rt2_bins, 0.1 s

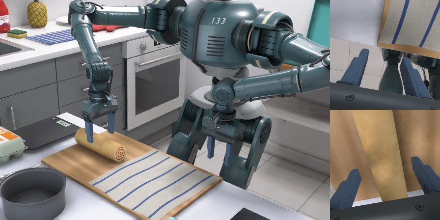R 456 -133 79, 0 0 -100, 100 2 0, 79. L 312 228 77, 1 0 -100, 1 -100 0, 50. Base. Camera 1241 810 692, -70 -60 -40, -66 75 3

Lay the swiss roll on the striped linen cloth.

0 128 128 116 128 128 128 100 128 128 128 128 128 128 140 128 128 128
